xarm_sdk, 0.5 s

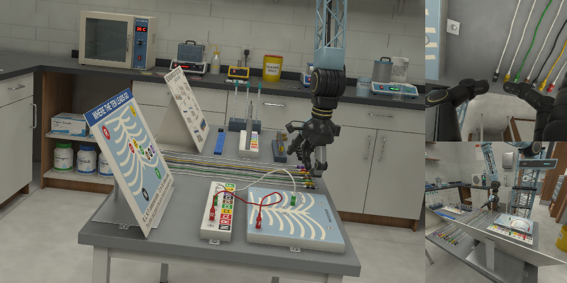R 367 -338 857, 1 -12 -99, 3 -99 12, 24, tips 0 -24 158, 30 125 157, 0 23 160, -30 124 157. Camera 909 1137 1298, -15 -96 -24, -99 13 9
arm.set_servo_cartesian([366.8, -337.9, 857.1, 172.9, -0.1, 1.5])
arm.set_gripper_position(133)
arm.move_thumb(0.0, -24.4, 157.7)
arm.move_index(30.3, 124.9, 156.8)
arm.move_middle(0.0, 22.7, 160.3)
arm.move_ring(-30.3, 124.4, 156.5)

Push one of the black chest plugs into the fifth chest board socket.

arm.set_servo_cartesian([367.1, -338.5, 847.4, 172.7, -0.1, 2.0])
arm.set_gripper_position(134)
arm.move_thumb(0.0, -24.6, 157.7)
arm.move_index(30.3, 125.1, 156.6)
arm.move_middle(0.0, 22.7, 160.2)
